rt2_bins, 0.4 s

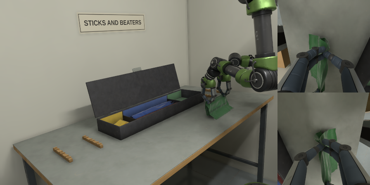R 373 -104 895, -3 0 -100, -100 0 3, 0, tips 0 -7 145, 12 4 146, -12 4 147. L 373 90 894, -3 0 -100, 100 2 -3, 0, tips 0 7 145, 12 -3 146, -12 -3 146. Base. Camera -291 1261 1295, 72 -65 -24, -68 -72 -8

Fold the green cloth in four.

0 148 128 117 129 141 128 255 128 128 128 128 128 128 128 128 128 148 129 117 127 141 128 255 128 128 128 128 128 128 128 128 128 128 128 128
